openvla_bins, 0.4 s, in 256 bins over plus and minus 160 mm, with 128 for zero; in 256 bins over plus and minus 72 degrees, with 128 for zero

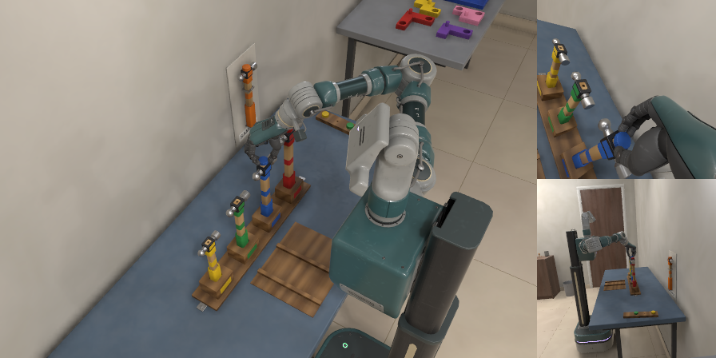R -13 -56 1405, -1 66 75, -100 2 -3, 20, tips 15 29 124, 23 64 125, 7 65 125, -10 43 56, -22 42 51. Base. Camera 1304, -4 -67 -74

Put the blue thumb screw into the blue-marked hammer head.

128 131 131 128 128 128 12 128 128 128 128 128 128 128 128 128 128 128 128 128 128 128 128 128 128
